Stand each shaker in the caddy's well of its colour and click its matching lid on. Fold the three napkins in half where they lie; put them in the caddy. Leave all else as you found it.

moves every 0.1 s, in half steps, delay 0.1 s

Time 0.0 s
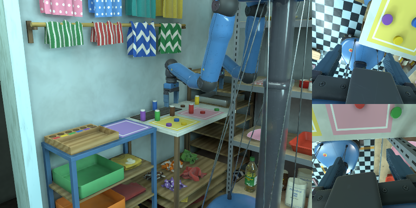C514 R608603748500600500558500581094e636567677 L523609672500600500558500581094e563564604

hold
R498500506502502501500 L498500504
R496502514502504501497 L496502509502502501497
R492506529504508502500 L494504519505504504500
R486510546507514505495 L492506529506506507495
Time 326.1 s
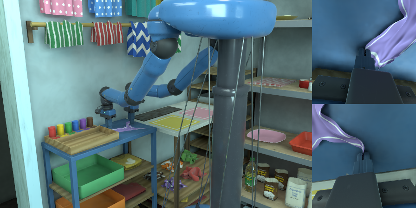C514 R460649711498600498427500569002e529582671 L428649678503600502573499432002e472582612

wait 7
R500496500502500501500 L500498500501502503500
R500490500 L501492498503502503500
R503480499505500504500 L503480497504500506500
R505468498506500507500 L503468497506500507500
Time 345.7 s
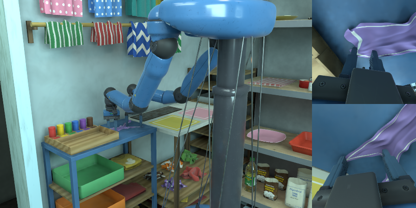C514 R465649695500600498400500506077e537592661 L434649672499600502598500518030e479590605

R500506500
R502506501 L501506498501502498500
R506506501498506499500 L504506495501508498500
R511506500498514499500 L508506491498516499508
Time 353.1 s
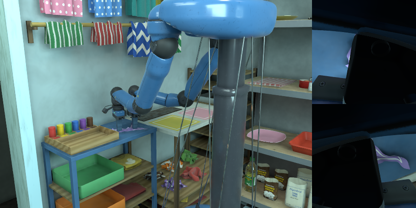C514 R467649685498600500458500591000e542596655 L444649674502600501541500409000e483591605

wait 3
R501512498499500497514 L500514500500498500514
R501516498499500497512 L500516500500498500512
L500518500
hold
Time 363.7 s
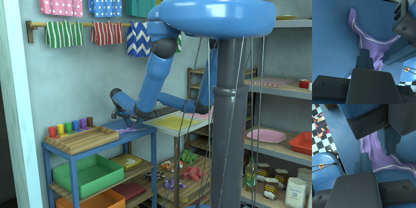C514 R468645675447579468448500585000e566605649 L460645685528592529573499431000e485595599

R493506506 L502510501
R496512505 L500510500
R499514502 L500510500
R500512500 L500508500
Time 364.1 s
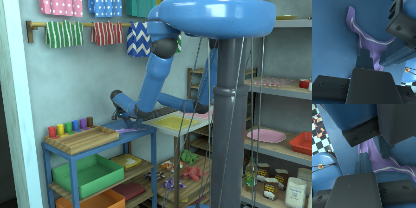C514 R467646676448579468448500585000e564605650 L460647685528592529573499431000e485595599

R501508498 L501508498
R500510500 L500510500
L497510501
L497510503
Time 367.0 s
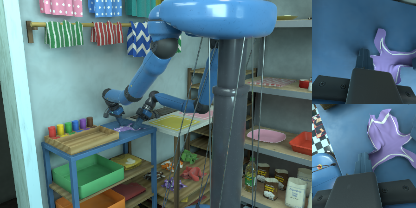C514 R467647676447578468448500585000e564605651 L446648698528591529572500431000e472578616

L498494499
L496484498
L494476498499500502500
L493476495497500503500
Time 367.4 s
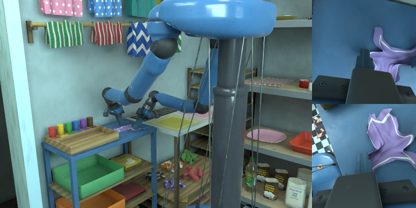C514 R467647676447578468448500585000e564605651 L445645698528592529573500431000e472579615

L492480494496500505500
L492480494496500505500
L492478494495500502500
L492480494495500502500
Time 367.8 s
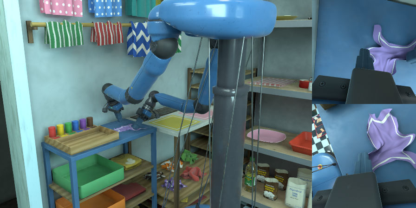C514 R467647676447578468448500585000e564605651 L444640696525593526573500431000e473580614

L493486497
L496492498
L497496501499500502500
hold
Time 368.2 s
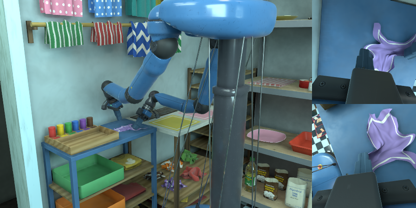C514 R467647676447578468448500585000e564605651 L443637696524594525573500431000e473580614

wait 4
L499502502
hold
hold
R500502500 L498498495
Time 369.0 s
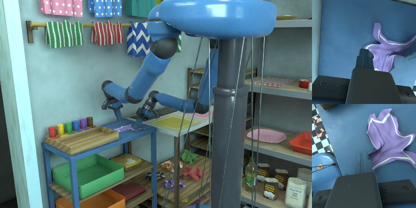C514 R467647676447578468448500585000e564605651 L443637696523594524573500431000e473580615

R502492501 L497494486497500501500
R506474501 L499486473494500504500
R513460501502498496500 L499478462493500506500
R520460500507494488500 L502470446492500508500
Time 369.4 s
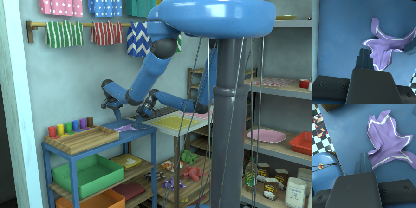C514 R468643676448579468448501585000e565605650 L442635692521595522573500431000e474582613

R525466502515490480500 L505470434492500508500
R534468502517488475500 L512478433493500510500
R542470503518488473500 L516488437495500511500
R543476501520490480500 L516496453502500516500
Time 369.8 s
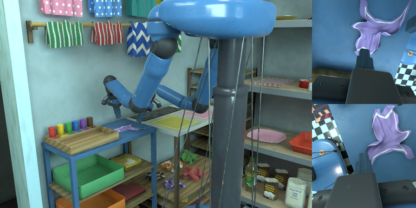C514 R475635677463589474442500581000e562604651 L444629678514597517573502432000e478590604

R540486498523492488500 L514502467510498522500
R531494498527496499500 L518506469514498523500
R524500500529500508500 L521506461516498524500
R524502500530500511500 L524508454515496526500
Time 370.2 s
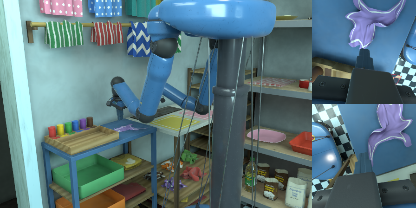C514 R482633677468594490438488578000e565605648 L448629669498597525572519433000e488599593

R529502499532500512500 L525508452513496525500
R532504496531502514500 L525508452514498523500
R532504496529502513500 L528508451516498524500
R531502498530500511500 L528508451516496524500
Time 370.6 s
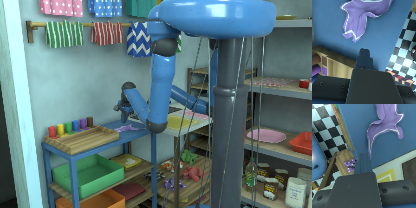C514 R489633676460591512441464573000e579607640 L453631659479591536568540438000e500606575

R532502496532500512500 L527506453514496523500
R532502496531502514500 L525506452514498523500
R532502496531502514500 L526508450515496526500
R532500496530500511500 L528506451515496526500
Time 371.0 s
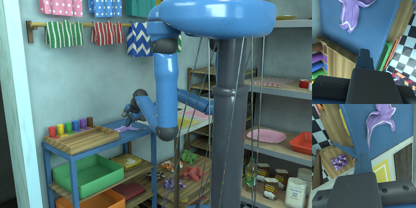C514 R496634676452581533446443562000e596606634 L459633648461581544560559446000e511607554

R530500496530500511500 L527504453516498524500
R525500498526500511500 L522504459514498519500
R520500498520500509500 L518504469509498515500
R513500499513500506500 L511502479506500511500
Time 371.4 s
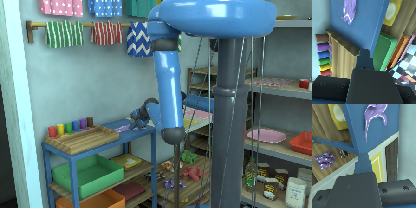C514 R502634675446568549451427548000e611603633 L465633638448568551550573454000e517603533

R507502499507500503500 L506502487504500506500
hold
hold
R502500501
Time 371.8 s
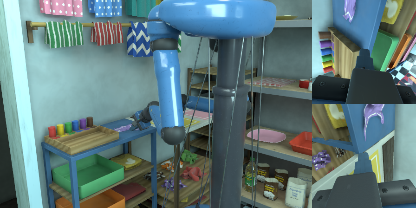C514 R504634675444564552453423544000e616601634 L466634635445565553547576456000e516601527

hold
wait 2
L503500499
hold
hold
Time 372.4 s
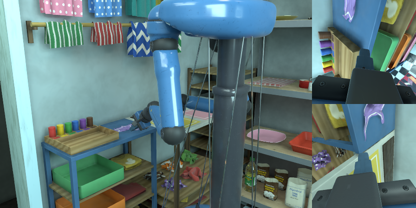C514 R504634675444564552453424544000e616601634 L466634635445565553547576456000e516601527

L500498500
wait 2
B500498500
B498493500
B496486500
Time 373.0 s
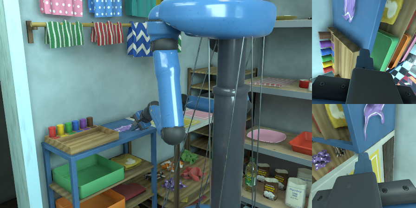C514 R504634675444564552453424544000e616601634 L467634636445565553547576456000e516601527

B494479500
B493473500
B491467500
B489462500
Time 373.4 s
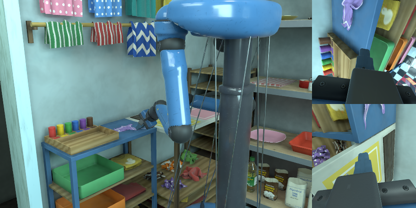C514 R513634681444564552453424544000e623601639 L476634641445565553547576456000e524601531

B488457499
B488454499
B487452500
B487451500
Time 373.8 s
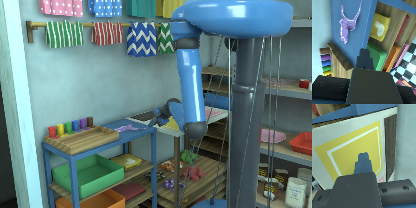C514 R531634691444564553453424544000e640601649 L493634652445565553547576456000e541601542

B487451500
B487452500
B487454500
B488456500
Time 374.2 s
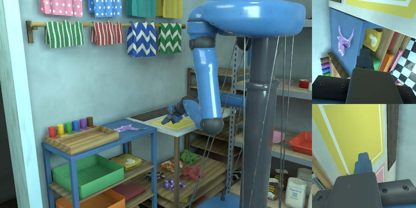C514 R550634703444564552453424544000e659601660 L513634664445565553547576456000e560601553

B490460500
B491466500
B492472499
B494478499
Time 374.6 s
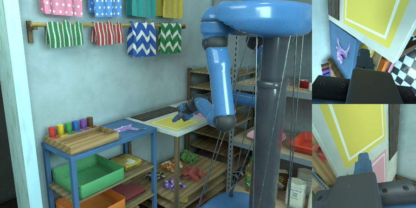C514 R565634712444564552453424544000e675601670 L528634673445565553547576455000e576601563

B496484500
B498491500
hold
hold
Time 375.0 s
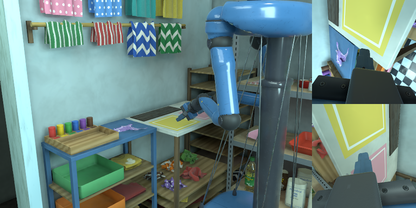C514 R571634716444564552453424544000e682601674 L533633676445565553547576455000e582601567

hold
hold
hold
R506506496501500503518 L506506496501500503518
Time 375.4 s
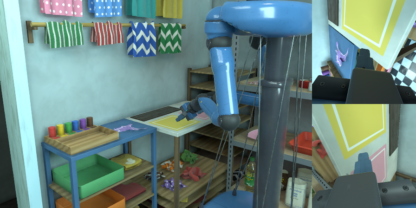C514 R570634715445564553453424544000e682601674 L532634676445565553547576455000e582601567

R510514491503500503536 L510516491502498505536
R511520490503500503500 L512520488504498506500
R509522489503500503540 L511522490503500503540
R509526489503500503540 L510526491503500503540
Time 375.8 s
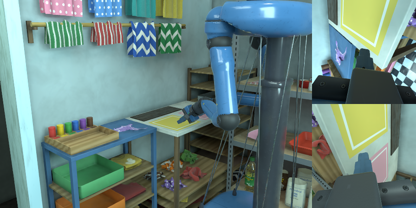C514 R572637714443562554455422543000e685600675 L535637674443562554545579457001e580599564

R510530491503500503540 L510530491503500503540
R509530493503500503540 L510530491504502502540
R508534492503500503540 L508532491504500502540
R508536492503500503538 L508536492503500503536
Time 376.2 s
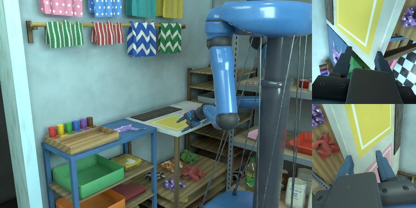C514 R574643712441559555457419541055e688599677 L537644672442559555543580459059e578598561

R504542495503500503500 L504538495503500503500
R500532500 L500532500
R497524503 L497526503
R496522505 L496522505
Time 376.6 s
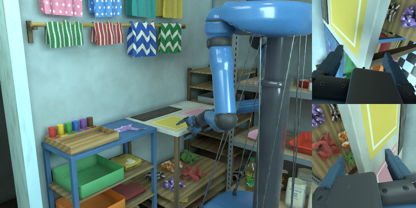C514 R575651711440557556459418540088e688599679 L537651672440557556542582461088e577598561

R496520505 L496520505
R496518505 L496518505
R496514505 L496514505
R497512503 L497512501
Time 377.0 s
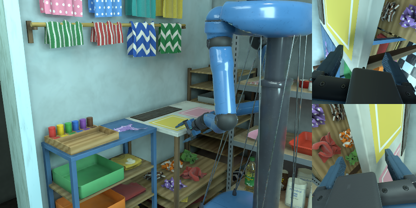C514 R574656712440557556459418540088e686600678 L536656673440557556542582461088e578599563

R498510499 L498510499
R500508500 L500508500
R500506500 L499506502
R500504500 L499504502
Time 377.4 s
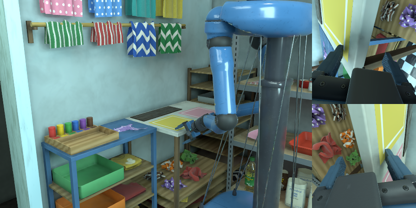C514 R573658712440557556459418540088e685600678 L536658673440557556542582461088e578600564

R500504500 L500504500
hold
hold
R503502497 L503502497
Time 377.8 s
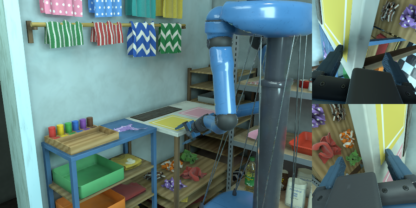C514 R573658712440557557459418539089e684600678 L536658673440557557541582461088e578600564

R506502496 L504502495
R508502492 L508502492
R511502490 L509502489
R514502489 L512502488
